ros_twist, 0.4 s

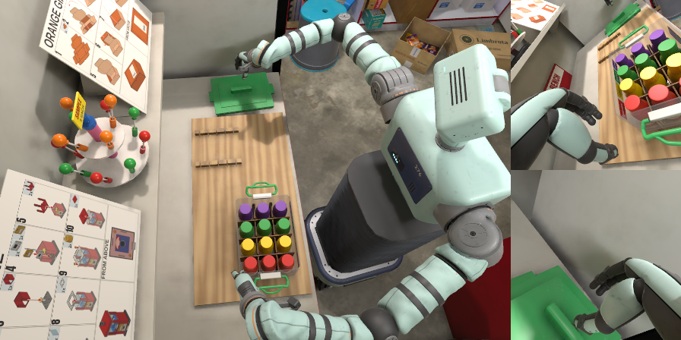R 434 -599 135, 21 -1 -98, 15 -99 5, 40, tips 12 13 105, 18 65 105, 3 65 105. L 608 183 210, 0 0 -100, -31 95 0, 40, tips 12 -13 105, 18 -65 106, 3 -66 105. Base. Camera 624 282 1109, -13 -42 -90, -97 26 1

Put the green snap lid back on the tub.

right_twist: {linear: {x: -0.001, y: -0.001, z: -0.138}, angular: {x: 0.10, y: 0.04, z: -0.44}}
right_gripper: {position: 0.040}
right_thumb: {thumb_x: 0.000, thumb_y: 0.000, thumb_z: 0.000}
right_index: {index_x: 0.000, index_y: 0.000, index_z: 0.000}
right_middle: {middle_x: 0.000, middle_y: 0.000, middle_z: 0.000}
left_twist: {linear: {x: 0.001, y: -0.001, z: 0.000}, angular: {x: 0.00, y: 0.00, z: 0.00}}
left_gripper: {position: 0.040}
left_thumb: {thumb_x: 0.000, thumb_y: 0.000, thumb_z: 0.000}
left_index: {index_x: 0.000, index_y: 0.000, index_z: 0.000}
left_middle: {middle_x: 0.000, middle_y: 0.000, middle_z: 0.000}
cmd_vel: {linear: {x: 0.000, y: 0.000}, angular: {z: 0.000}}
